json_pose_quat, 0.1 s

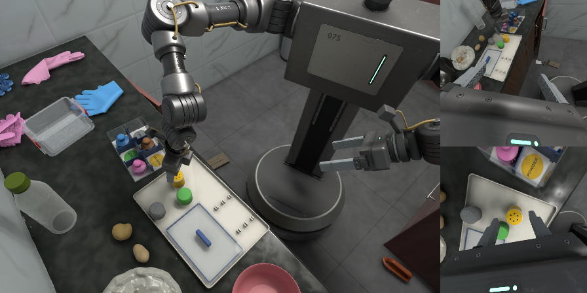R 574 -329 86, 5 -17 -98, -96 -28 0, 62. L 434 62 283, 18 -78 -59, -92 7 -38, 110. Camera 896 26 848, -50 -30 -81, -51 86 0
{"right": {"position": [0.574, -0.329, 0.086], "rotation": [0.054, 0.796, -0.598, 0.074], "gripper": 0.062}, "left": {"position": [0.434, 0.062, 0.283], "rotation": [0.185, 0.543, -0.709, 0.411], "gripper": 0.110}}

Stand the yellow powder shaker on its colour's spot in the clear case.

{"right": {"position": [0.574, -0.328, 0.073], "rotation": [0.050, 0.794, -0.602, 0.069]}, "left": {"position": [0.434, 0.061, 0.283]}}
